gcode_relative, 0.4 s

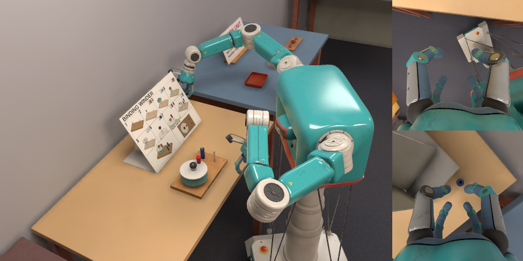R 520 -513 94, 35 15 -92, -50 -80 -32, 38, tips 0 -26 123, 25 0 123, 0 26 123, -26 0 124. L 292 170 209, 8 -3 -100, 30 -95 6, 69, tips 0 41 123, 41 0 123, 0 -41 123, -41 0 123. Base. Camera 481 1189 1216, -1 -78 -62, -100 7 -7

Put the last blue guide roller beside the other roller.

T1 G91 G1 X15.3 Y-0.6 Z-5.9 A-0.1 B-0.1 C0.6 S37.7
T2 G91 G1 X0.0 Y0.0 Z0.0 A0.0 B0.0 C0.0 S70.0
